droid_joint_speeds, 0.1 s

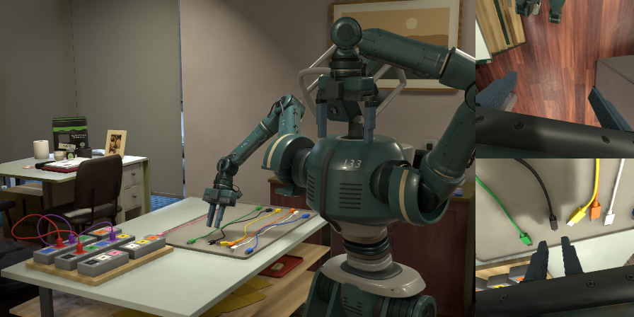R joints 55 147 -110 110 -28 42 82, 60 -568 72, 45 14 -88, -29 96 0, 21. L joints 163 37 -115 95 -33 109 -125, 305 178 472, 0 0 -100, 0 100 0, 110. Torso joints 428. Base. Camera 1267 926 633, -65 -74 -17, -75 67 -1

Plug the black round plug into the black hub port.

[0.00, 0.00, -0.11, 0.05, 0.17, -0.11, -0.13, 0.81, 0.00, 0.00, 0.00, -0.02, 0.00, 0.02, -0.01, 0.00, -0.006, 0.000, 0.000, 0.00]
